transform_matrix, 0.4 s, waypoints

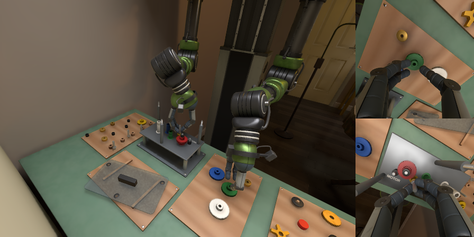R 441 -7 108, 8 -2 -100, 52 -85 6, 0, tips 0 -9 145, 12 8 146, -12 5 146. L 484 231 49, -1 0 -100, 87 49 -1, 18, tips 0 18 145, 12 -16 146, -12 -16 146. Base. Camera 853 271 459, -69 -49 -53, -61 79 6
right matrix: 0.848 0.524 0.083 0.441 0.527 -0.850 -0.017 -0.007 0.062 0.059 -0.996 0.108; gripper: 0.000; thumb: 0.000 -0.009 0.145; index: 0.012 0.008 0.146; middle: -0.012 0.005 0.146
left matrix: -0.490 0.872 -0.009 0.484 0.872 0.490 -0.003 0.231 0.001 -0.009 -1.000 0.049; gripper: 0.018; thumb: 0.000 0.018 0.145; index: 0.012 -0.016 0.146; middle: -0.012 -0.016 0.146
base: 0.000 0.000 0.000

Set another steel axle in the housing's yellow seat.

right matrix: 0.848 0.524 0.081 0.441 0.527 -0.850 -0.020 -0.007 0.059 0.060 -0.997 0.098; thumb: 0.000 -0.005 0.143; index: 0.012 0.003 0.145; middle: -0.012 0.003 0.145
left matrix: -0.501 0.866 -0.009 0.485 0.866 0.501 -0.008 0.231 -0.003 -0.011 -1.000 0.048; gripper: 0.017; index: 0.012 -0.017 0.146; middle: -0.012 -0.017 0.146
